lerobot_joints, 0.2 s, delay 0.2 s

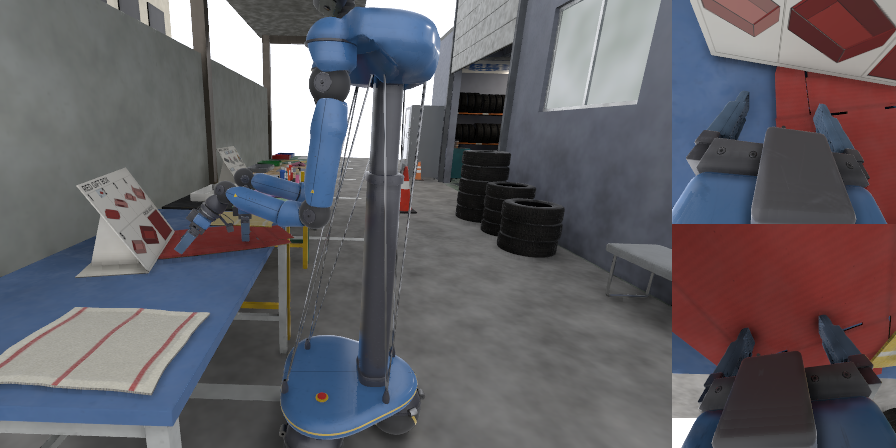R joints -18 -3 110 0 -107 7, 396 -112 816, 1 0 -100, 18 -98 0, 94. L joints -21 0 103 -22 -69 34, 553 112 848, 63 12 -77, 19 -98 0, 94. Torso joints 681. Base. Camera 91 1254 1232, -4 -97 -26, -100 3 3
{"right_j1.pos": -18.0, "right_j2.pos": -3.3, "right_j3.pos": 110.3, "right_j4.pos": 0.1, "right_j5.pos": -106.6, "right_j6.pos": 7.4, "right_grip.pos": 100, "left_j1.pos": -21.5, "left_j2.pos": 0.2, "left_j3.pos": 102.9, "left_j4.pos": -21.6, "left_j5.pos": -69.1, "left_j6.pos": 33.8, "left_grip.pos": 100, "t1.pos": 681.5, "forward.pos": 0.0, "left.pos": 0.0, "turn_left.pos": 0.0}

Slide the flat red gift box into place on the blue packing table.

{"right_j1.pos": -19.5, "right_j2.pos": -6.9, "right_j3.pos": 113.5, "right_j4.pos": 0.1, "right_j5.pos": -106.7, "right_j6.pos": 8.5, "right_grip.pos": 100, "left_j1.pos": -21.5, "left_j2.pos": 0.3, "left_j3.pos": 102.9, "left_j4.pos": -21.6, "left_j5.pos": -69.2, "left_j6.pos": 33.8, "left_grip.pos": 100, "t1.pos": 681.2, "forward.pos": 0.0, "left.pos": 0.0, "turn_left.pos": 0.0}
